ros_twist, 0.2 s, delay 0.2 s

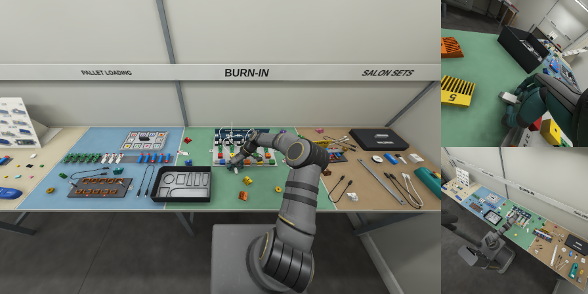R 471 76 6, -13 -2 -99, -20 98 0, 16, tips 14 19 90, 14 59 91, 5 36 62. Base. Head 0 48. Camera 19 159 699, 67 0 -74, 0 -100 0

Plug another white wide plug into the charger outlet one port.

twist: {linear: {x: -0.004, y: 0.001, z: -0.002}, angular: {x: -0.05, y: -0.04, z: 0.00}}
gripper: {position: 0.009}
thumb: {thumb_x: 0.005, thumb_y: 0.025, thumb_z: 0.000}
index: {index_x: -0.001, index_y: -0.029, index_z: -0.002}
middle: {middle_x: 0.000, middle_y: 0.000, middle_z: 0.000}
cmd_vel: {linear: {x: 0.000, y: 0.000}, angular: {z: 0.00}}
head: {pan: 0.00, tilt: 0.00}
